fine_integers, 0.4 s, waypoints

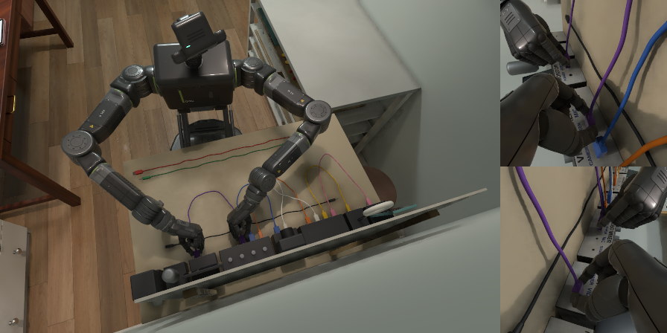R 716 -65 37, 77 11 -63, -14 99 1, 5, tips 17 33 124, 15 62 125, 6 45 63, -10 43 56, -22 42 50. L 689 98 39, 77 9 -63, -11 99 0, 7, tips 18 -33 123, 18 -64 127, 7 -45 63, -10 -43 56, -22 -42 51. Base. Camera 863 45 997, -42 12 -90, 15 99 6
71593,-6532,3668,-1465,22462,882,497,1734,3336,12405,1537,6164,12509,645,4502,6260,-1042,4349,5559,-2235,4188,5047,68886,9827,3946,-1273,22492,635,667,1803,-3286,12335,1832,-6387,12664,652,-4518,6310,-1025,-4272,5637,-2203,-4185,5113,0,0,0

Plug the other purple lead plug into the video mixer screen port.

72470,-6619,3570,-1365,22368,849,0,1766,6195,11207,2054,3413,11302,631,4513,6355,-1053,4372,5527,-2201,4186,5050,68629,9727,3678,-1368,22552,688,1241,1674,-2901,12338,1621,-6602,12575,650,-4523,6307,-1038,-4291,5624,-2171,-4184,5100,-17,21,4
